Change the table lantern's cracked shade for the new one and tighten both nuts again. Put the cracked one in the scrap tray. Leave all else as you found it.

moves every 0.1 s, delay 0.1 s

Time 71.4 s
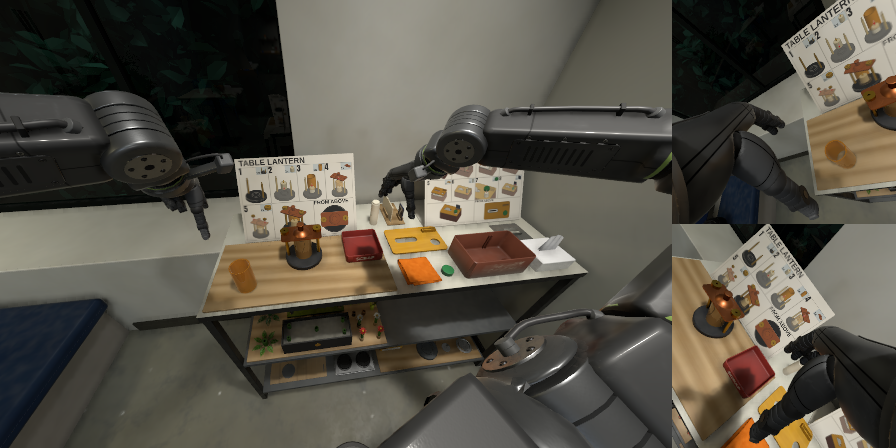C540 R535573357500600500452500587081t513490603i517589604m503586605r489588602l476588586e606523291 L438564333500600500549500413080t513511603i520411604m505410605r491466556l482467550e405510250

Ri497500500m502466461r502456458l506448476
Rm502486470r501479463l504466460
Rr500498480
Rr500500492l500501485
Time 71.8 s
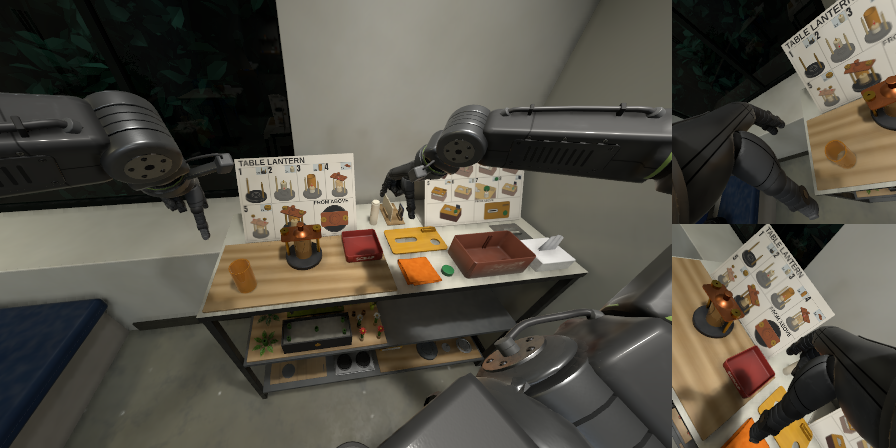C540 R535573357500600500452500587061t513490603i513589604m505537567r491534565l482532566e606523291 L438564333500600500549500413080t513511603i520411604m505410605r491466555l482467550e405510250

Rr501500496l500501496
Rr501500498 B503501497
Rr500500498l500500499 B510505489
Rr500500499 B521510478
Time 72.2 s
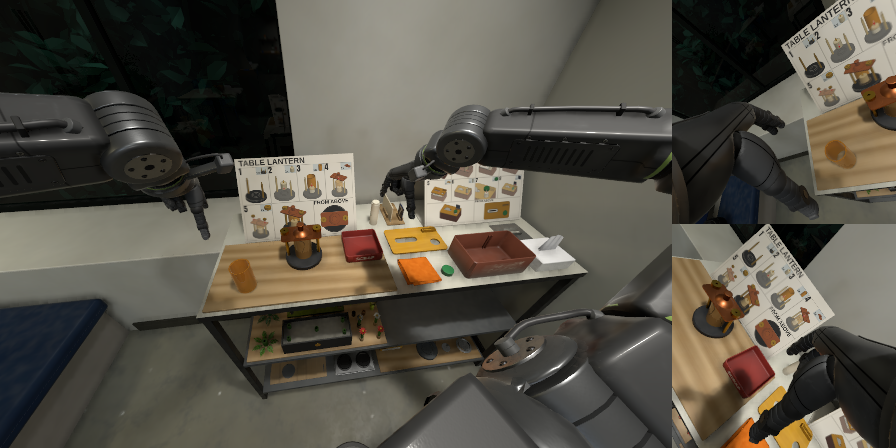C540 R535573357500600500451500587061t513489603i513589604m506537563r492534557l482533551e605523291 L438564333500600500549500413080t513511603i520411604m505410605r491466555l482467550e405510250

B532514467
B542517457
B549520449
B554522445
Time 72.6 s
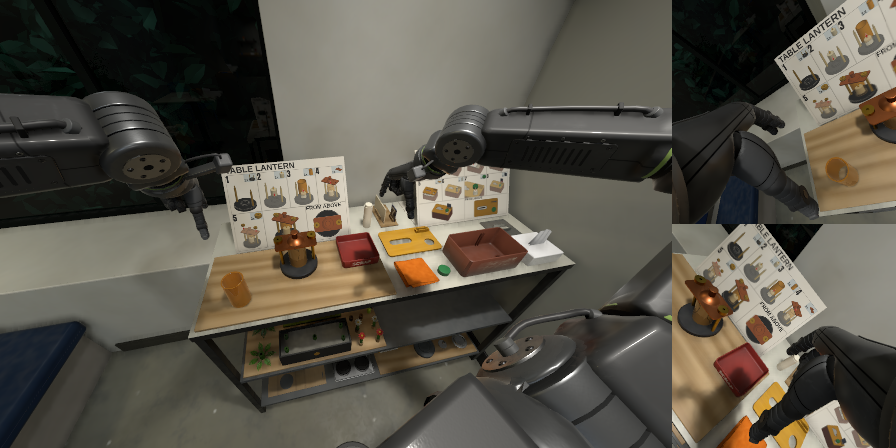C540 R534573358500600500451500587061t513489603i513589604m506537563r492534556l482533550e605523292 L437564333500600500549500413080t513511603i520411604m505410605r491466555l482467550e405510251

B555522443
B554521445
B550520449
B543518455
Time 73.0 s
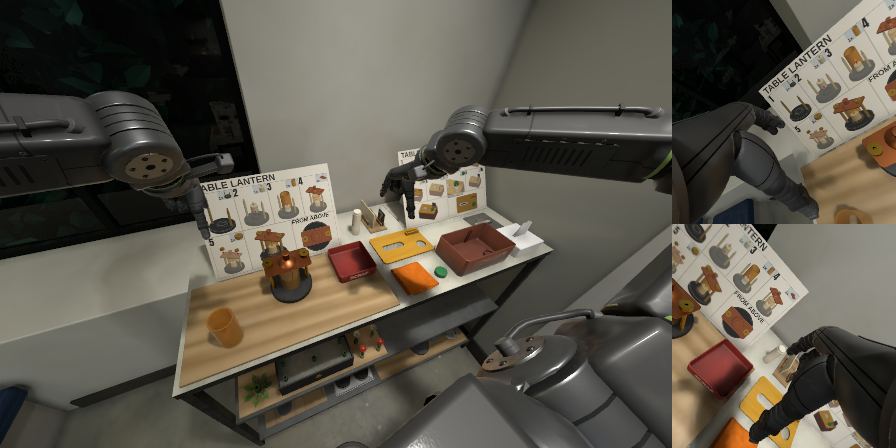C540 R535573357500600500452500587061t513489603i513589604m506537563r492534556l482533550e606523291 L438565333500600500549500413080t513511603i520411604m505410605r491466555l482467550e406510250

B535515463
B524511474
B513506487
hold
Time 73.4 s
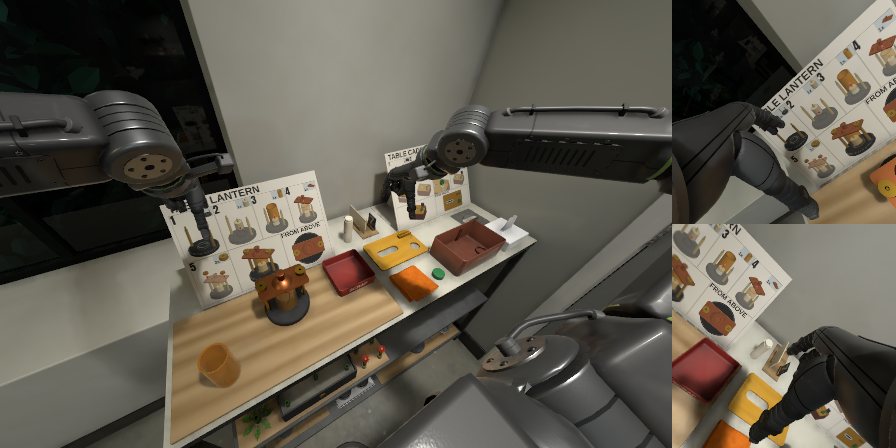C540 R535573357500600500452500587061t513489603i513589604m506537563r492534556l482533550e607522289 L439565332500600500549500413080t513511603i520411604m505410605r491466555l482467550e407510249

hold
hold
hold
hold
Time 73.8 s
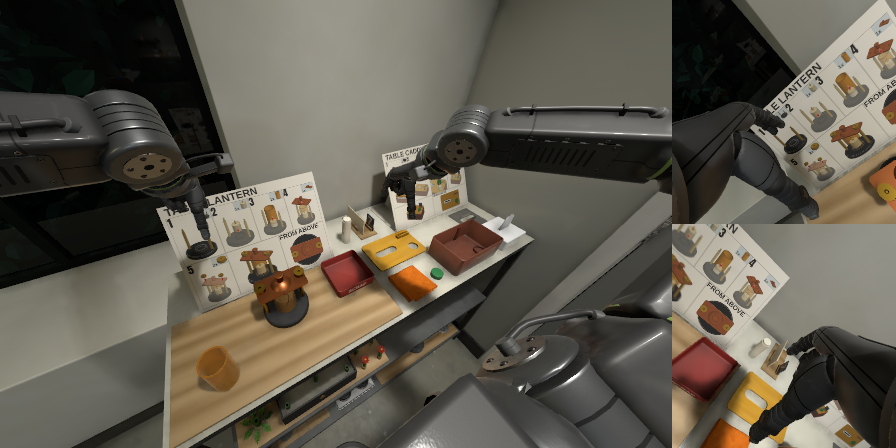C540 R535573357500600500452500587061t513489603i513589604m506537563r492534556l482533550e605523291 L438564333500600500549500413080t513511603i520411604m505410605r491466555l482467550e405510250

hold
hold
hold
hold
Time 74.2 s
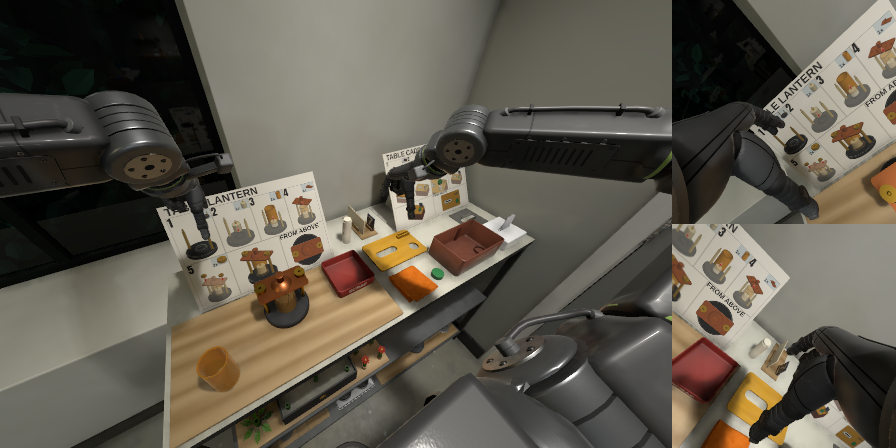C540 R535573357500600500452500587061t513489603i513589604m506537563r492534556l482533550e606523291 L438565333500600500549500413080t513511603i520411604m505410605r491466555l482467550e406510250

hold
hold
Re501505503
Re507524508
